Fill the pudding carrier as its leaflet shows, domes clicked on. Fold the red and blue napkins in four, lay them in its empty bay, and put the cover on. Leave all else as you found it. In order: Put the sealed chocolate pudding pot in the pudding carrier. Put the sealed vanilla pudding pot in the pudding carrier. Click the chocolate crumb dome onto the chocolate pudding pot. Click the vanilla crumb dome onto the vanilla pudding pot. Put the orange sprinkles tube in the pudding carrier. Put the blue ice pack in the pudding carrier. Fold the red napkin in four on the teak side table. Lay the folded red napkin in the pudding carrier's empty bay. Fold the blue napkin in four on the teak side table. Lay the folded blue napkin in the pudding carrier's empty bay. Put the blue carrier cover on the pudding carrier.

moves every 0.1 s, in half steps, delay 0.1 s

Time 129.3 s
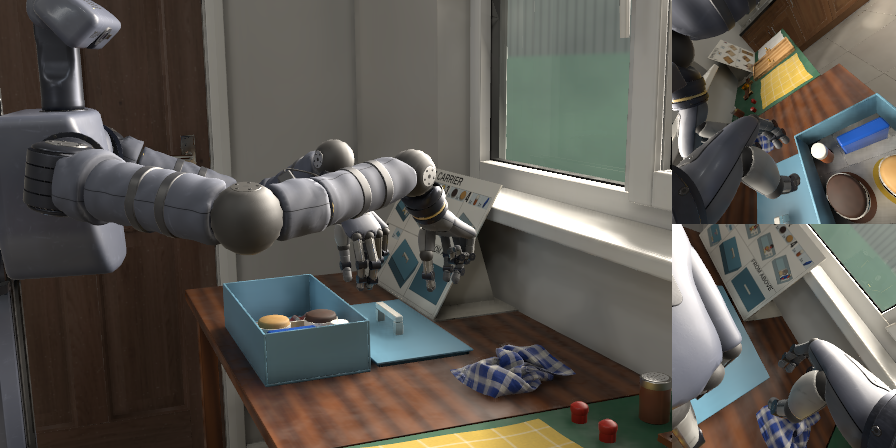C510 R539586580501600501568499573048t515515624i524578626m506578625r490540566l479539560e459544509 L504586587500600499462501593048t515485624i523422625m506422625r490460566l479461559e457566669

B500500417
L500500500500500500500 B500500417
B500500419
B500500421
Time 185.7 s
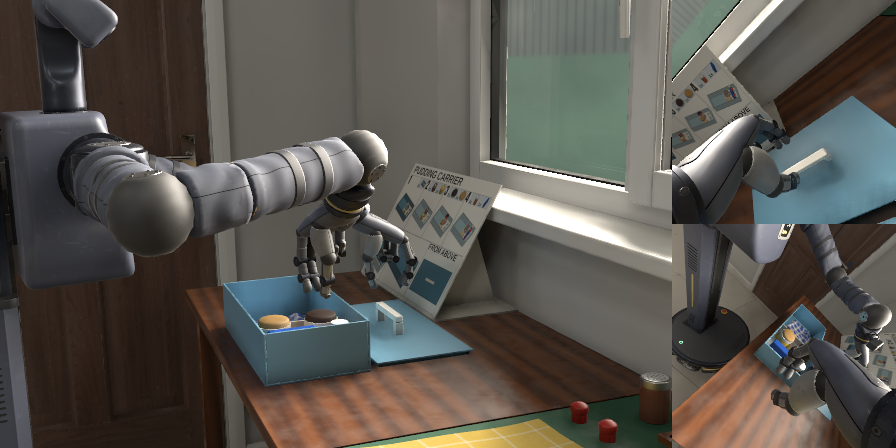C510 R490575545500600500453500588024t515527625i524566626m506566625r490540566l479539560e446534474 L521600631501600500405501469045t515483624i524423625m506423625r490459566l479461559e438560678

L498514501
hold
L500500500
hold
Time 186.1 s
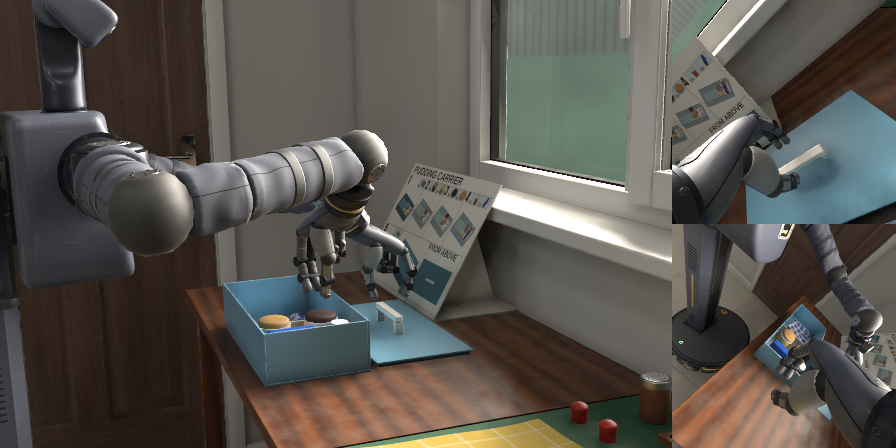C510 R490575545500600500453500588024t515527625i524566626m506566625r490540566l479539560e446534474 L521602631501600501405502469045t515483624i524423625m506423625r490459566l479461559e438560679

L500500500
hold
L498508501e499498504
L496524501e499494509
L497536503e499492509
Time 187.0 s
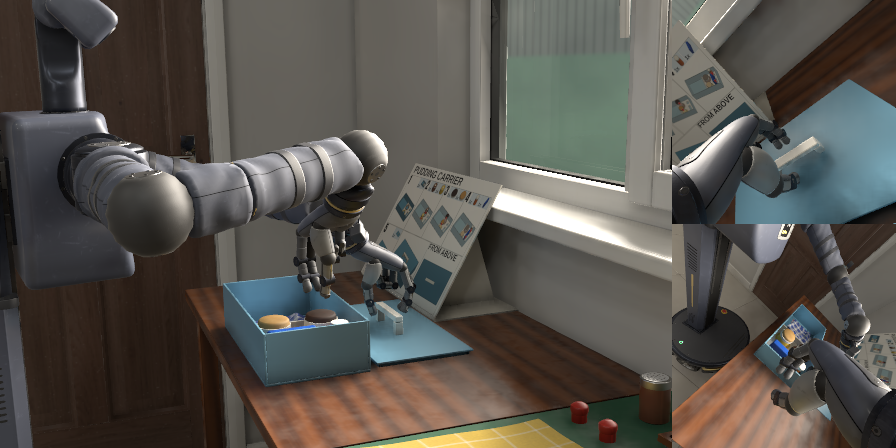C510 R490575545500600500453500588024t515527625i524566626m506566625r490540566l479539560e446534474 L521611631501600501405502469045t515483624i524423625m506423625r490459566l479461559e438558680

hold
Lt500494500i500505500m500505500
L500500500
Lt500494500m500505500
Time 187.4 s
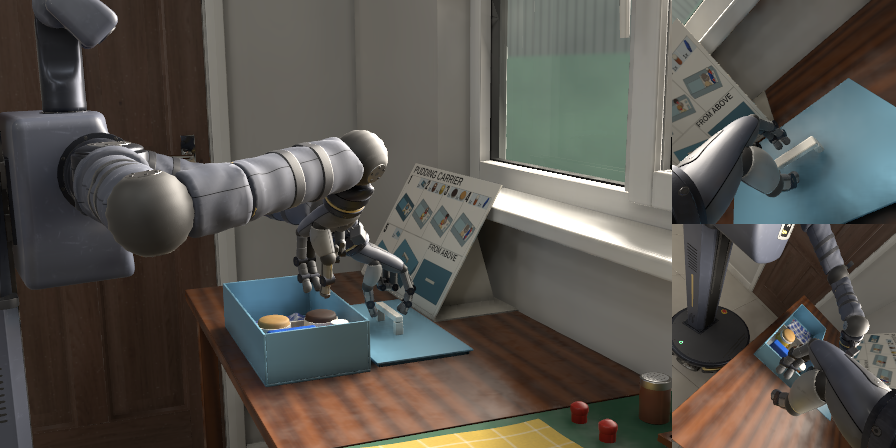C510 R490575545500600500453500588024t515527625i524566626m506566625r490540566l479539560e446534474 L521611631501600500405501469037t515479624i524427625m506426625r490459566l479461559e438558680

Lt500495500i500504500m500505500
Lt500496500i500504500m500505500
Lt500496500i500504500m500505500
Lt500496500i500504500m500505500
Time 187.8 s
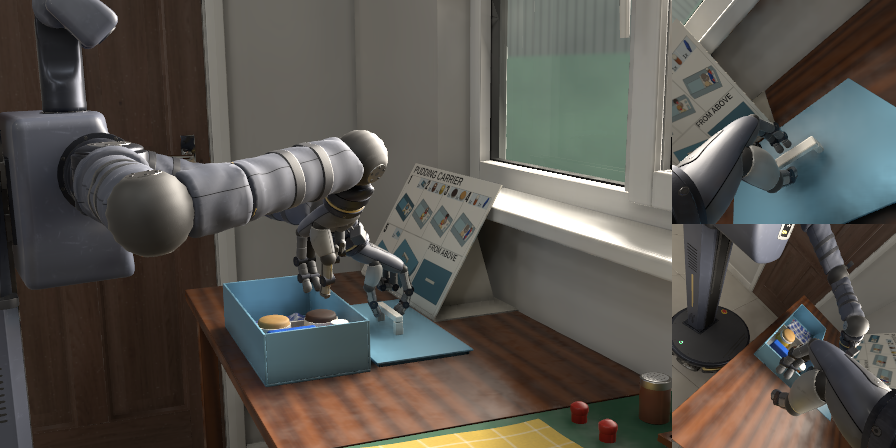C510 R490575545500600500453500588024t515527625i524566626m506566625r490540566l479539560e446534474 L521611631501600500405502469026t515474625i524432625m506432625r490459566l479461559e438558680

Lt500495500i500504500m500505500
Lt500495500i500504500m500505500
Lt500496500i500504500m500505500
Lt500495500i500504500m500505500
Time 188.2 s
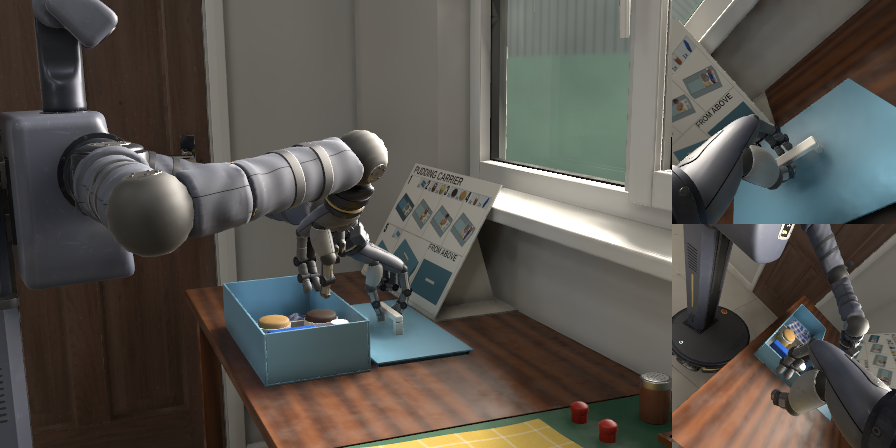C510 R490575545500600500453500588024t515527625i524566626m506566625r490540566l479539560e446534474 L521611631501600500405502469016t515468625i524437625m506438626r490459566l479461559e438558680

Lt500495500i500504500m500501500
Lt500500499i500505500m500500499
Lt500494498i499502499m500504498
Lt501483494i498506497m500510496r500500498l500500498
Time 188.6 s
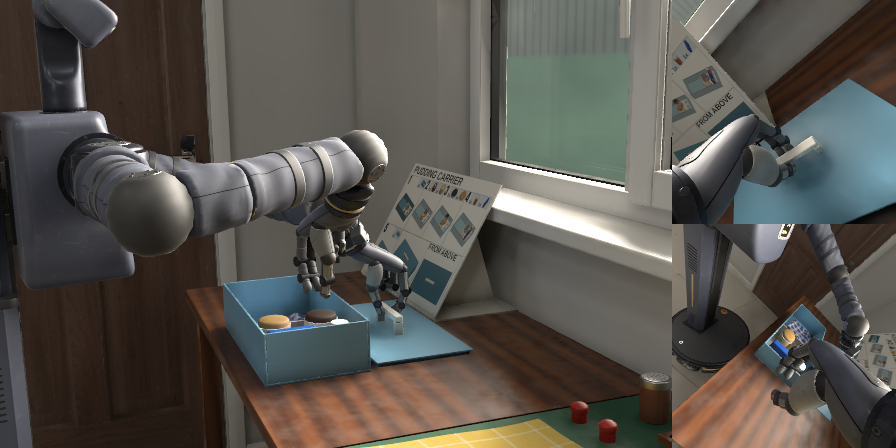C510 R490575545500600500453500588024t515527625i524566626m506566625r490540566l479539560e446534474 L521611631501600500405502469013t515467624i524440625m506440625r490459566l478461559e438558680

Lt503473490i498510496m499514495r500500497l501500497
Lt503471488i498512496m499514494r500500497
Lr500500497l501499497
Lm500514493r500500497
Li498512495r500500497l500500498
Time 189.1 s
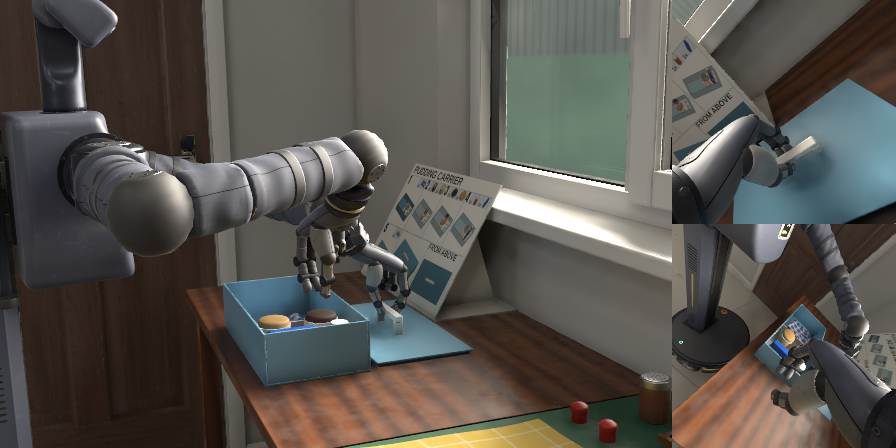C510 R490575545500600500453500588024t515527625i524566626m506566625r490540566l479539560e446534474 L521611631501600501405502469010t515465624i523440625m506440626r490460562l479460555e438558680

Lr500500497l500500498
L500486500
L500462500r500499497l500499498
L500436500
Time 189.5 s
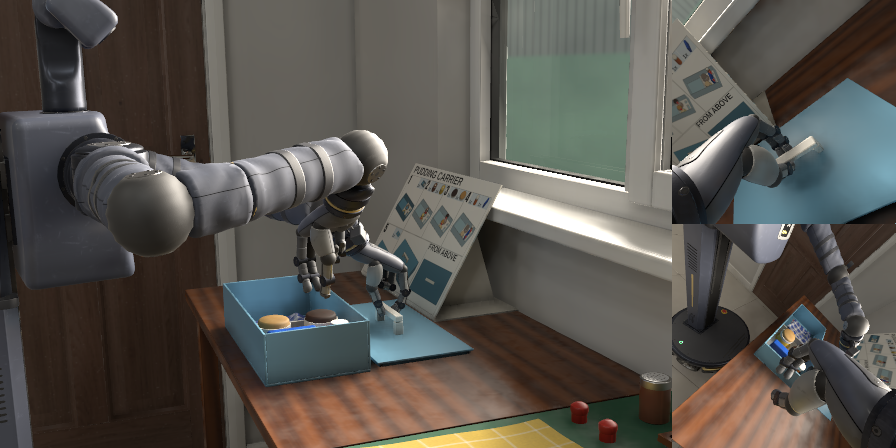C510 R490575545500600500453500588024t515527625i524566626m506566625r490540566l479539560e446534474 L521609631501600500405501469010t515465624i523440625m507440625r490460559l479460553e438557680

L498420501
L498412501r499499499l500499499e510454505
L500408500e508448506
L483422493
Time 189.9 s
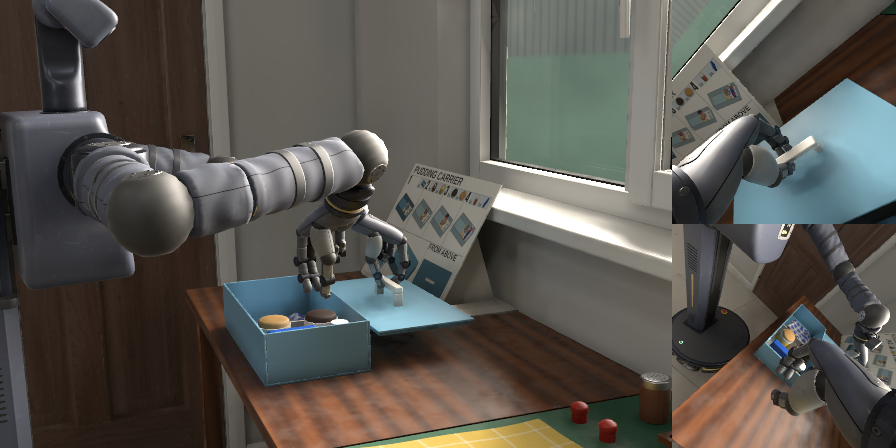C510 R490575545500600500453500588024t515527625i524566626m506566625r490540566l479539560e446534474 L521592631502600500405502469010t515465624i523440625m507440625r490458557l478459551e440548682

L449448481r500499499
L423472471
L411488466
L406498464e492504515
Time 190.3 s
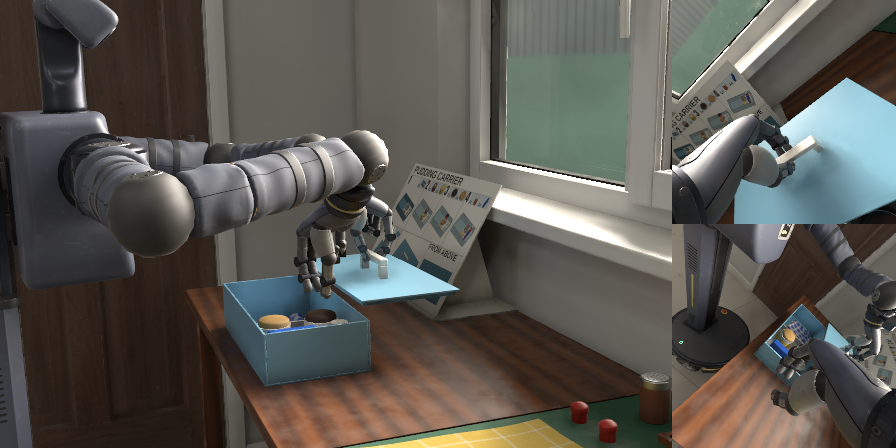C510 R490575545500600500453500588024t515527625i524566626m506566625r490540566l479539560e446534474 L509582627502600500405502469010t515465624i523440625m507440625r490457556l478458551e438546686

L406500464e495502510
L406500464
L406500464e503494495
L413502466e506468498
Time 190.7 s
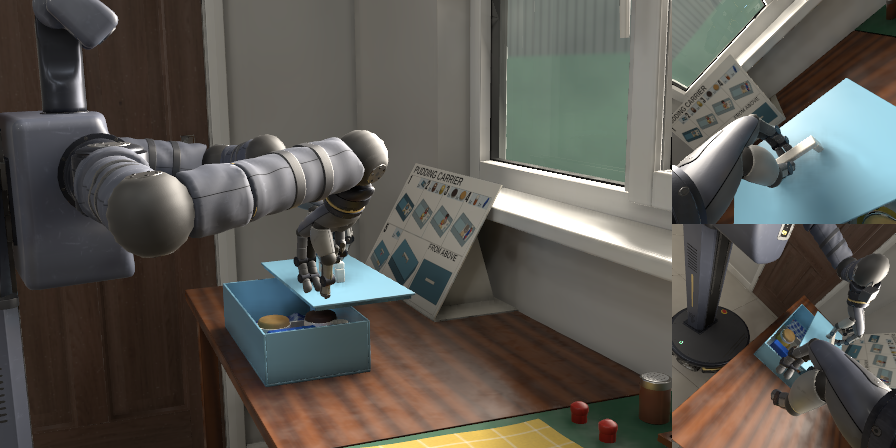C510 R490575545500600500453500588024t515527625i524566626m506566625r490540566l479539560e446534474 L489582619502600500405502469010t515465624i523440625m507440625r490457556l478458551e437547687

L425508470e509450495
L447510480e508460491
L476504491e503482497
Le501492497
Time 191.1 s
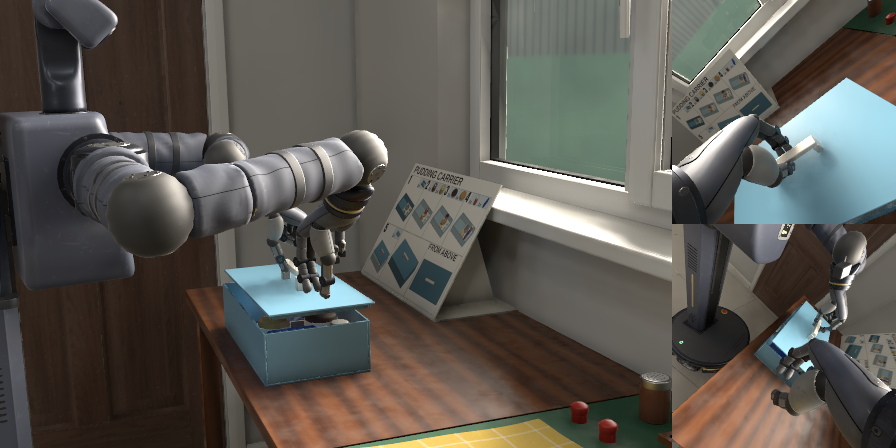C510 R490575545500600500453500588024t515527625i524566626m506566625r490540566l479539560e446534474 L475584614502600501405502469010t515465624i523440625m507440625r490457556l478458551e439539686

hold
hold
hold
L498510501497502505500
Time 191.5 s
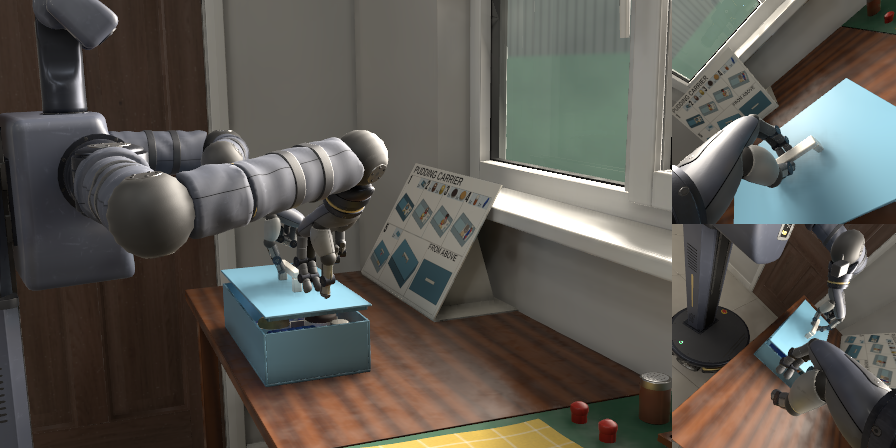C510 R490575545500600500453500588024t515527625i524566626m506566625r490540566l479539560e446534474 L475584614501600501405502469010t515465624i523440625m507440625r490457556l478458551e439539686

L496522501497504509500
L496522501
L500516500
L503508501
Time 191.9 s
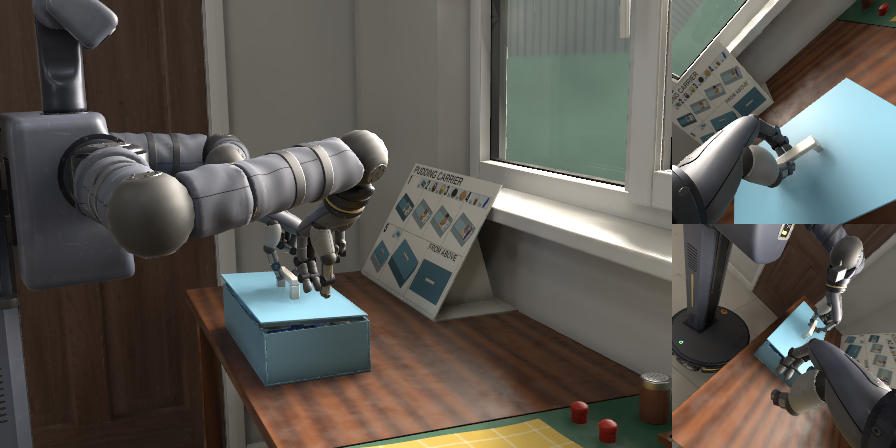C510 R490575545500600500453500588024t515527625i524566626m506566625r490540566l479539560e446534474 L474588614497600499404497471010t515465624i523440625m507440625r490457556l478458551e438542687

L505502503
L505500503
L503502501499500498500
L498506501502500493500
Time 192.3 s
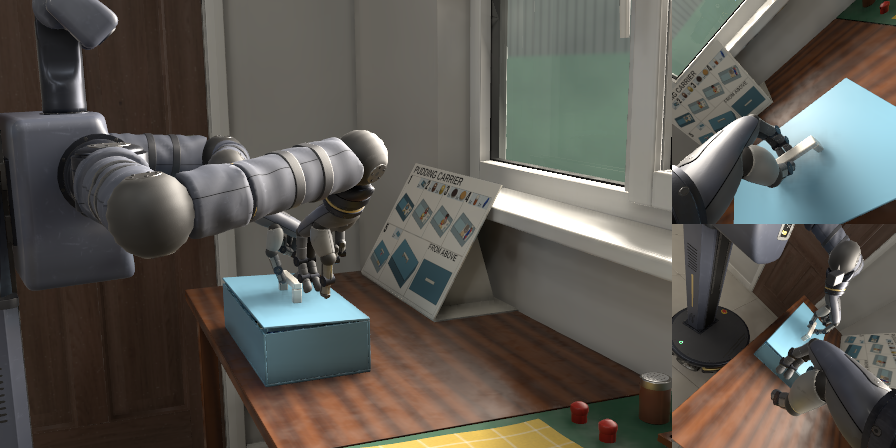C510 R490575545500600500453500588024t515527625i524566626m506566625r490540566l479539560e446534474 L475589614497600499404497471010t515465624i523440625m507440625r490457556l478458551e438542687

L496508499503500491500
hold
hold
hold
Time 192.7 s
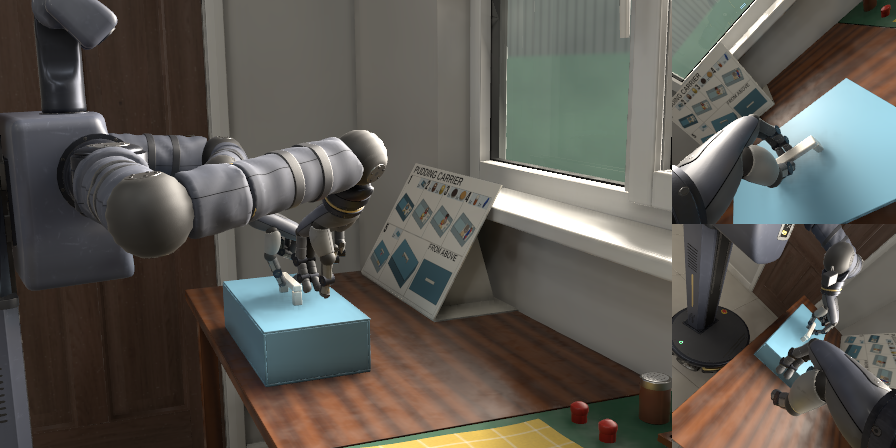C510 R490575545500600500453500588024t515527625i524566626m506566625r490540566l479539560e446534474 L475590614502600501404502471010t515465624i523440625m507440625r490457556l478458551e438542687

L500504500t501486495i500506498m499507497
Lt499500500i500501500m500501500
Lt500501500i500498500m500499500
Lt500502500i499497500m500497500
Lt500503500i500496500m500496500
Lt500508500i500492501m500492500r500501502l500501501
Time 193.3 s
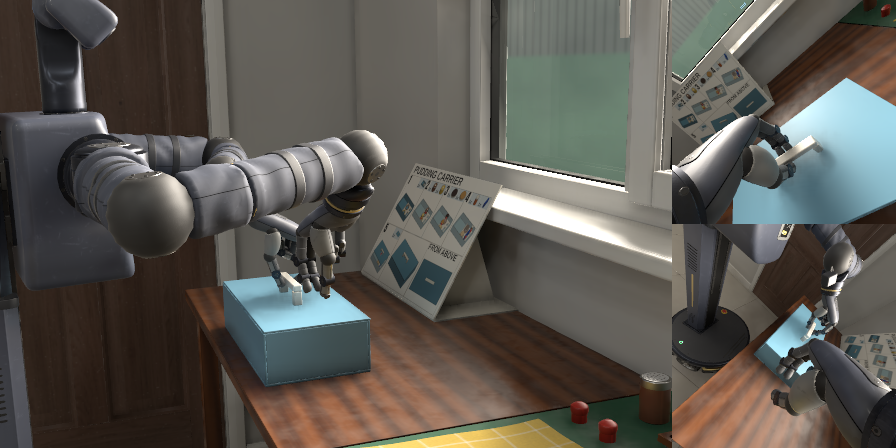C510 R490575545500600500453500588024t515527625i524566626m506566625r490540566l479539560e446534474 L475591614502600501404502471017t515469624i523437625m506437625r490457556l478458551e438543687

Lt500513500i501488501m500488500r500503503l500500503
Lt500510500i500492500r500502506l500501503
Li500496500m500495500r500501504l501502506
Lr500500503
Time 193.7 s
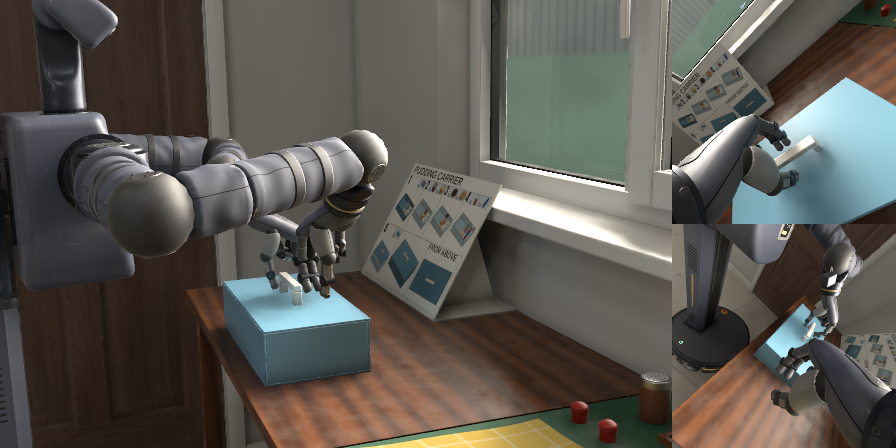C510 R490575545500600500453500588024t515527625i524566626m506566625r490540566l479539560e446534474 L475591614502600500404502471039t515480625i523426625m507426625r490460561l478460555e438543687

Lr500500502l500500503
Lr500500502l500500502
L500484500r500500502
L500454500r500500502
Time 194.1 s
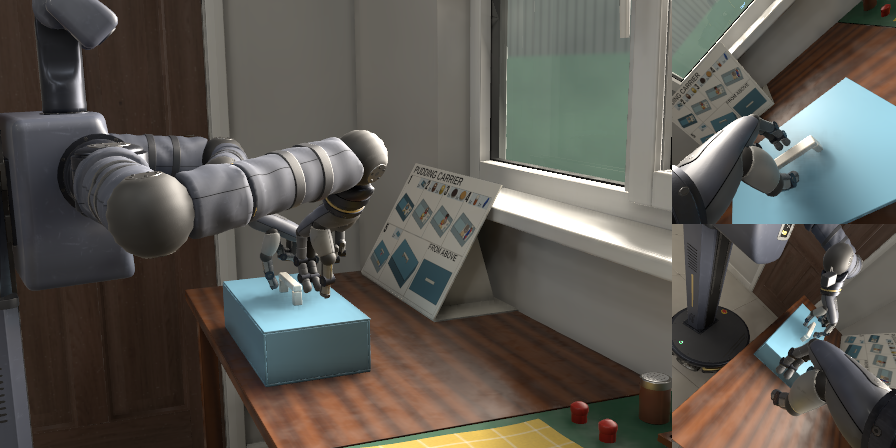C510 R490575545500600500453500588024t515527625i524566626m506566625r490540566l479539560e446534474 L475589614502600501404502471040t515481625i523426626m507426625r490460564l478461559e438542687

L496428501r500500502e504440499
L491416503e499410503
L478414509e489394510
L456420519e475390519
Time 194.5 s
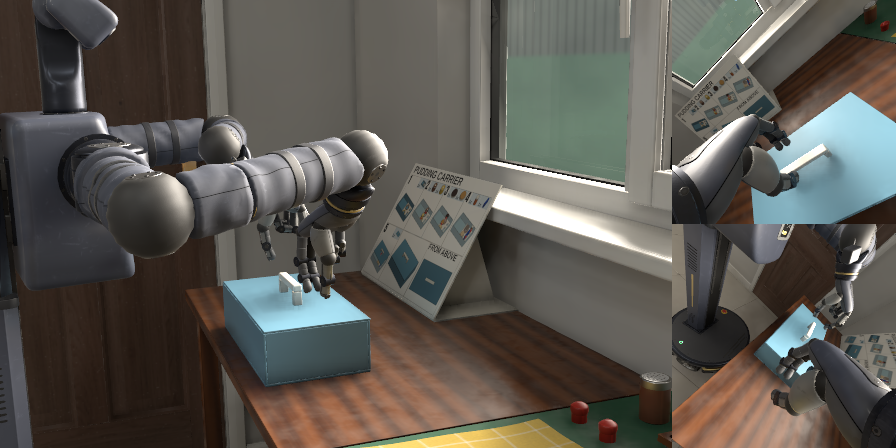C510 R490575545500600500453500588024t515527625i524566626m506566625r490540566l479539560e446534474 L473573615502600501404502471040t515481625i523426626m507426625r490460566l478461559e437525688

L433434527e463396527
L418448532e455412530
L418456534e449418530
L428464530e452436527
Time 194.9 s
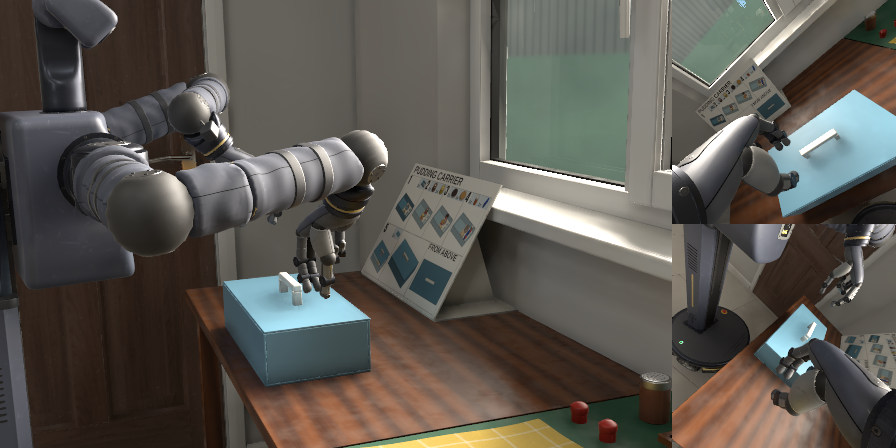C510 R490575545500600500453500588024t515527625i524566626m506566625r490540566l479539560e446534474 L457560621503600500404503471040t515481625i523426626m507426625r490460566l478461559e428505694

L448474521
L476488510
L496498501
hold
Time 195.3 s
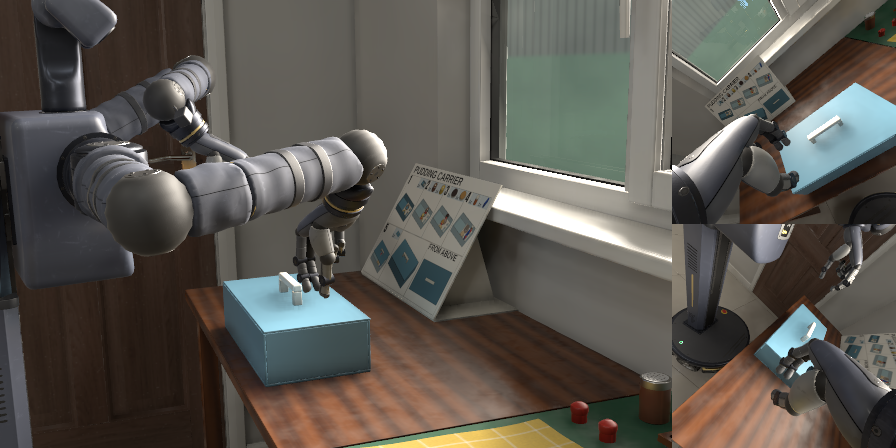C510 R490575545500600500453500588024t515527625i524566626m506566625r490540566l479539560e446534474 L450557624502600500404502471040t515481625i523426626m507426625r490460566l478461559e424500697

hold
hold
hold
hold
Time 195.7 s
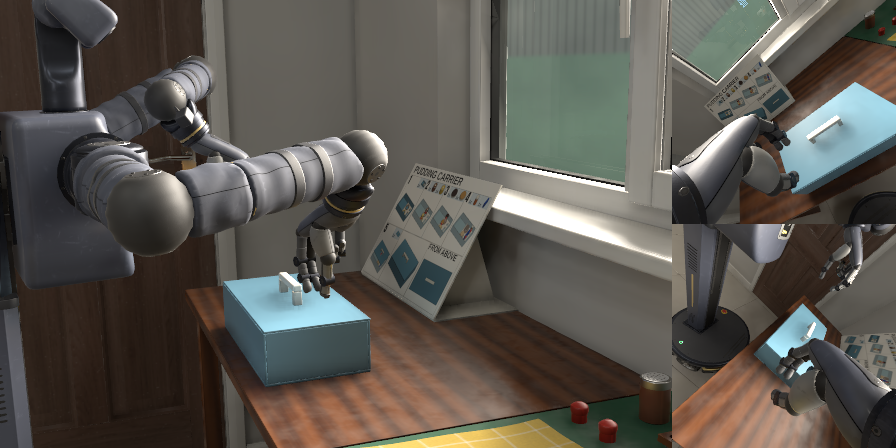C510 R490575545500600500453500588024t515527625i524566626m506566625r490540566l479539560e446534474 L450557624502600501404502471040t515481625i523426626m507426625r490460566l478461559e424501697

hold
hold
hold
hold
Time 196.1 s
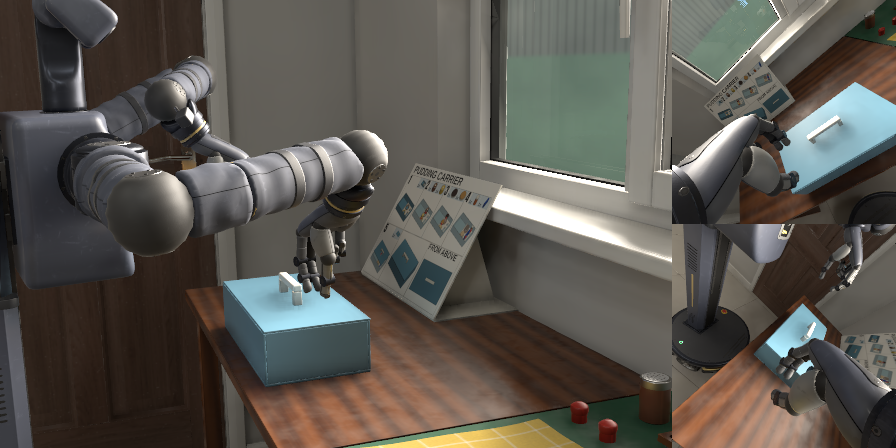C510 R490575545500600500453500588024t515527625i524566626m506566625r490540566l479539560e446534474 L450557624502600501404502471040t515481625i523426626m507426625r490460566l478461559e424501697

hold
hold
hold
hold
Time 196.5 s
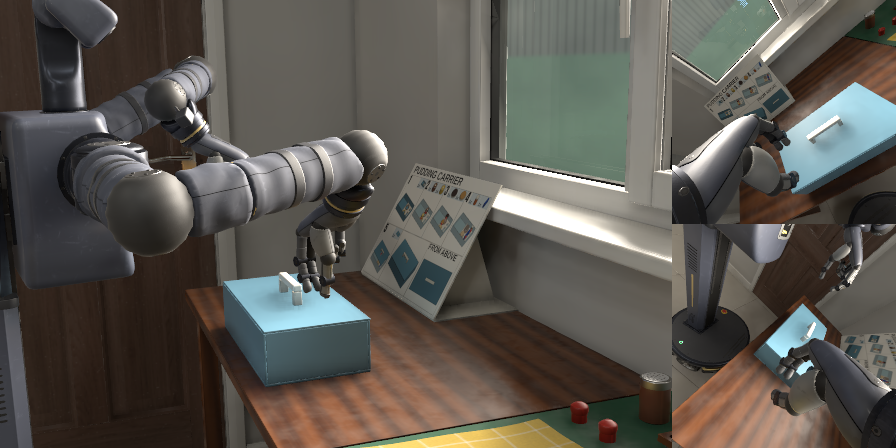C510 R490575545500600500453500588024t515527625i524566626m506566625r490540566l479539560e446534474 L450557624502600501404502471040t515481625i523426626m507426625r490460566l478461559e424501697

done
